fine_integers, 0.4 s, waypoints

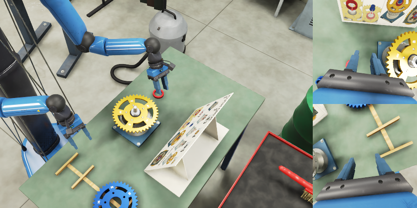R 414 -96 968, 42 -5 -91, -40 -91 -13, 60. L 587 307 1010, 38 -22 -90, -30 -95 10, 36. Base. Camera 1013 -506 2179, -28 50 -82, 86 51 1
41362,-9598,96810,-29551,6636,-6705,6039,58666,30682,101046,28810,-4078,6228,3561,0,0,0

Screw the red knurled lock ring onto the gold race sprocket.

41355,-9558,96842,-29565,6643,-6702,6039,53844,35723,93823,31433,-65,842,7393,7,-7,3
